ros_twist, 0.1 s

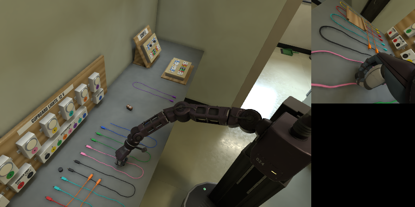R 507 -511 16, 0 0 -100, 100 -1 0, 16, tips 13 27 104, 20 55 105, 5 54 105, -8 34 52, -17 33 47. Base. Camera 796 -40 1026, -51 -50 -70, -76 64 10

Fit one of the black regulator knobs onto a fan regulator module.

twist: {linear: {x: 0.001, y: -0.001, z: 0.051}, angular: {x: 0.00, y: 0.00, z: 0.00}}
gripper: {position: 0.001}
thumb: {thumb_x: 0.000, thumb_y: 0.000, thumb_z: 0.000}
index: {index_x: 0.000, index_y: 0.000, index_z: 0.000}
middle: {middle_x: 0.000, middle_y: 0.000, middle_z: 0.000}
ring: {ring_x: 0.000, ring_y: 0.000, ring_z: 0.000}
little: {little_x: 0.000, little_y: 0.000, little_z: 0.000}
cmd_vel: {linear: {x: 0.000, y: 0.000}, angular: {z: 0.00}}
